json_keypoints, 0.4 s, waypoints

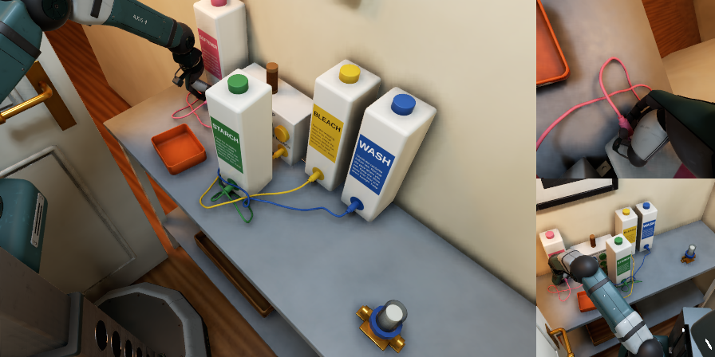R 479 -484 31, -28 -57 -77, 69 43 -58, 2, tips 19 35 105, 18 59 107, 7 45 63. Base. Camera -374 -441 760, 58 -14 -80, -25 -97 -1
{"arm": {"points": [513.1, -415.8, 123.1, 471.3, -489.2, 37.2, 486.6, -479.7, 24.5], "thumb": [19.3, 34.7, 105.0], "index": [18.3, 58.5, 107.4], "middle": [6.6, 45.0, 62.8]}, "base": [0.0, 0.0, 0.000]}

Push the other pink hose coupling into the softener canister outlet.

{"arm": {"points": [513.5, -416.4, 124.1, 472.7, -489.5, 37.5, 486.7, -480.9, 26.0], "thumb": [18.7, 44.2, 101.0], "index": [20.3, 47.5, 100.9], "middle": [6.7, 45.0, 62.9]}, "base": [0.3, 0.0, 0.000]}
